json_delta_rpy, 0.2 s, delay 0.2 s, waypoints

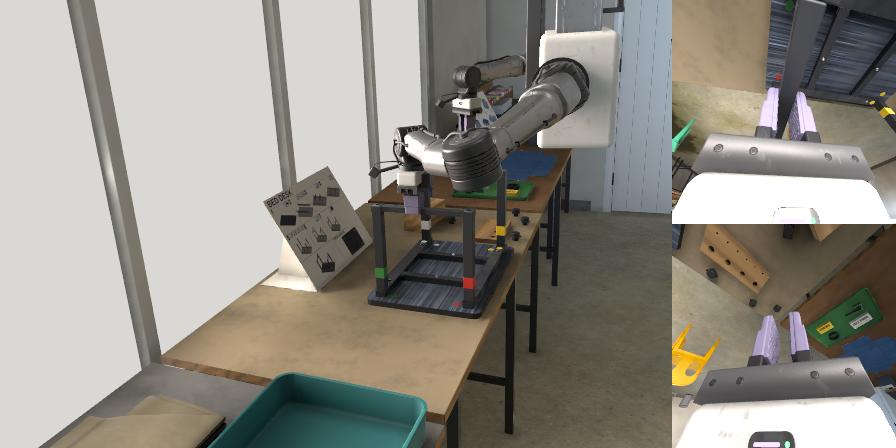R 330 -400 346, 0 0 -100, 72 -70 0, 16. L 380 287 272, 0 0 -100, -13 -99 0, 17. Base. Camera 63 1776 754, 32 -89 -32, -95 -31 -8

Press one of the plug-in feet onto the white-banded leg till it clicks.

{"right": {"position": {"x": -0.3, "y": -0.1, "z": -0.1}, "rotation": {"roll": 0.4, "pitch": -0.2, "yaw": 0.0}}, "left": {"position": {"x": 0.1, "y": 0.2, "z": -0.9}, "rotation": {"roll": 0.1, "pitch": -0.2, "yaw": 0.0}, "grip": 0.32}, "base": {"forward": 0.0, "left": -0.6, "turn_left": 0.0}}
